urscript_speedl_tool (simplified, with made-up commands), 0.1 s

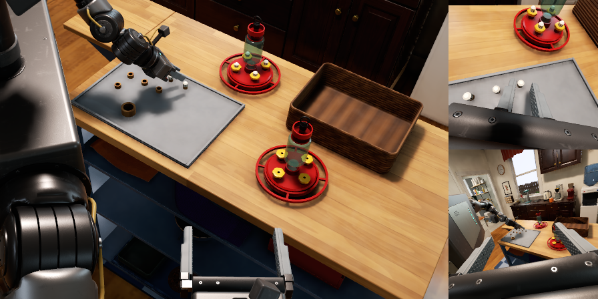R 57 608 388, -3 7 100, 100 1 3, 110. L -60 1029 1220, 61 71 37, 52 0 -85, 26. Camera 1985, 5 74 67, 100 -7 0

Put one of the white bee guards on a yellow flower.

right: speedl(in_tool([0.000, 0.000, 0.000, 0.00, 0.00, 0.00]), a=5)
right: rq_move(0)
left: speedl(in_tool([-0.016, -0.003, 0.105, 0.00, 0.00, 0.00]), a=5)
left: rq_move(195)
